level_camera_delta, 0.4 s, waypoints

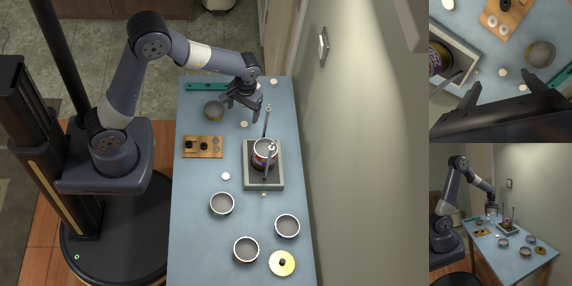R 105 1182 878, 0 100 0, -80 0 61, 90. Base. Camera 1284, 1 84 54, 100 -1 0

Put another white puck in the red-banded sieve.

R511541518501500499500 B500500500
